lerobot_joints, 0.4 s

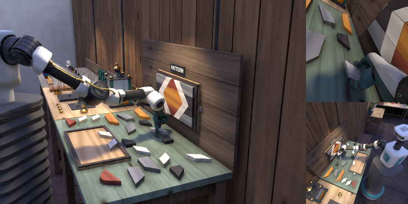R joints 34 38 44 56 -55 -43, 524 -556 23, 3 0 -100, 99 13 3, 25, tips 15 17 124, 15 72 126, 6 43 74, -10 40 66, -21 39 59. Torso joints 460. Base. Camera -958 -1132 622, 89 36 -27, 38 -93 -1
{"j1.pos": 34.0, "j2.pos": 38.2, "j3.pos": 44.4, "j4.pos": 56.0, "j5.pos": -54.8, "j6.pos": -43.0, "grip.pos": 26, "thumb_x.pos": 15.0, "thumb_y.pos": 17.4, "thumb_z.pos": 124.4, "index_x.pos": 14.9, "index_y.pos": 71.8, "index_z.pos": 125.8, "middle_x.pos": 6.4, "middle_y.pos": 43.2, "middle_z.pos": 74.0, "ring_x.pos": -9.9, "ring_y.pos": 39.9, "ring_z.pos": 65.7, "little_x.pos": -21.2, "little_y.pos": 38.6, "little_z.pos": 59.2, "t1.pos": 459.8, "forward.pos": 0.0, "left.pos": 0.0, "turn_left.pos": 0.0}

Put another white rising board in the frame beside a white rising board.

{"j1.pos": 33.5, "j2.pos": 38.4, "j3.pos": 45.6, "j4.pos": 55.9, "j5.pos": -55.3, "j6.pos": -42.1, "grip.pos": 9, "thumb_x.pos": 16.9, "thumb_y.pos": 40.2, "thumb_z.pos": 119.8, "index_x.pos": 18.0, "index_y.pos": 49.9, "index_z.pos": 119.6, "middle_x.pos": 6.4, "middle_y.pos": 43.2, "middle_z.pos": 71.0, "ring_x.pos": -9.9, "ring_y.pos": 39.9, "ring_z.pos": 62.7, "little_x.pos": -20.7, "little_y.pos": 39.1, "little_z.pos": 56.7, "t1.pos": 459.8, "forward.pos": 0.0, "left.pos": 0.0, "turn_left.pos": 0.0}
